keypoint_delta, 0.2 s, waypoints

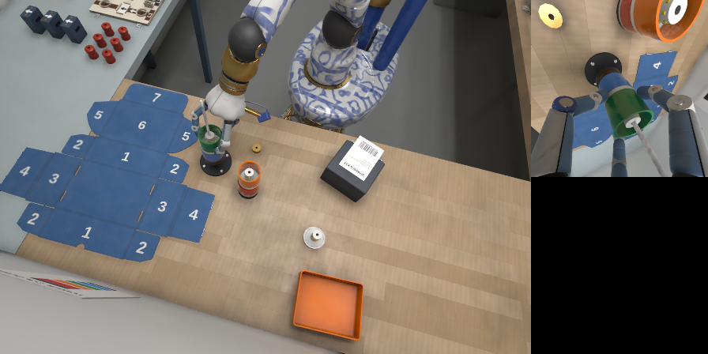R -94 602 360, -32 89 -32, -62 -45 -64, 51, tips 0 -26 146, 32 18 146, -32 18 146. Base. Camera 718, 5 92 39, 100 -5 0

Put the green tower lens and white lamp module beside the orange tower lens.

R499492499491494491510507510t500511496i486493496m514493496
